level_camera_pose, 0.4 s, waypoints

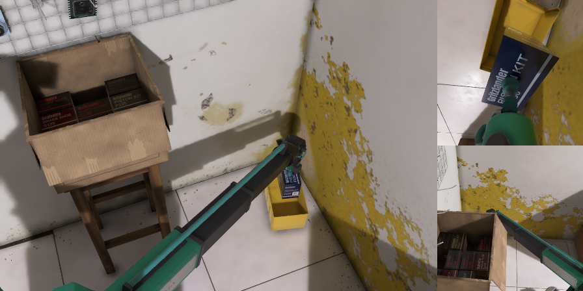R 270 1731 1158, 0 100 0, 75 0 66, 0. Camera 2026, -1 80 60, 100 1 0
R567933539500600500575500566000

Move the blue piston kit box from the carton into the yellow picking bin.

R568963539501600500575499566000
